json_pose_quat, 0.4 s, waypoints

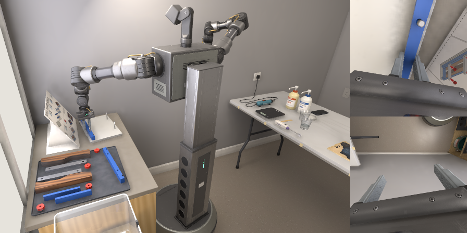R 364 -504 406, 0 0 -100, 0 100 0, 110. L 535 456 46, 0 0 -100, 10 100 0, 21. Base. Camera -939 873 869, 69 -57 -45, -62 -78 4
{"right": {"position": [0.364, -0.504, 0.406], "rotation": [0.000, 0.000, -1.000, 0.000], "gripper": 0.110}, "left": {"position": [0.535, 0.456, 0.046], "rotation": [0.000, -0.048, -0.999, 0.000], "gripper": 0.021}, "base": [0.000, 0.000, 0.000]}

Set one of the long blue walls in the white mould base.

{"left": {"rotation": [0.001, -0.048, -0.999, 0.000], "gripper": 0.036}}
